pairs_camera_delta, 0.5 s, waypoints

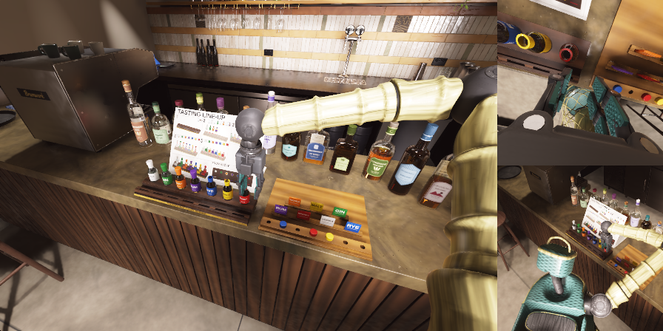R 6 77 705, 0 81 59, 95 19 -26, 40. Base. Head -16 36. Camera 617, 0 -81 -59

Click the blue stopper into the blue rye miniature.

position x=+100 y=+56 z=-25 rotation rx=-0.3 ry=+0.7 rz=-0.2 | base forward=+0 left=+0 turn_left=+0.0
